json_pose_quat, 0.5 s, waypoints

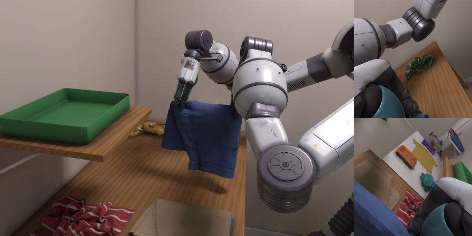R 693 21 337, 24 0 -97, 1 100 0, 3, tips 22 35 153, 29 58 153, 7 60 154. L 482 1 336, 16 3 -99, -19 98 0, 2, tips 20 -37 153, 29 -59 154, 6 -60 154. Base. Camera 468 1104 669, 20 -92 -33, -97 -23 4
{"right": {"position": [0.693, 0.021, 0.337], "rotation": [0.123, 0.007, 0.992, 0.000], "gripper": 0.003, "thumb": [0.022, 0.035, 0.153], "index": [0.029, 0.058, 0.153], "middle": [0.007, 0.060, 0.154]}, "left": {"position": [0.482, 0.001, 0.336], "rotation": [0.081, -0.094, 0.992, 0.006], "gripper": 0.002, "thumb": [0.020, -0.037, 0.153], "index": [0.029, -0.059, 0.154], "middle": [0.006, -0.060, 0.154]}, "base": [0.000, 0.000, 0.000]}

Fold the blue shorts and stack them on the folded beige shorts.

{"right": {"position": [0.689, 0.102, 0.340], "rotation": [0.128, 0.003, 0.992, 0.000], "gripper": 0.000, "thumb": [0.025, 0.070, 0.141], "index": [0.028, 0.038, 0.144], "middle": [0.007, 0.050, 0.148]}, "left": {"position": [0.479, 0.081, 0.340], "rotation": [0.080, -0.098, 0.992, 0.011], "gripper": 0.000, "thumb": [0.026, -0.072, 0.140], "index": [0.028, -0.038, 0.144], "middle": [0.007, -0.049, 0.148]}}
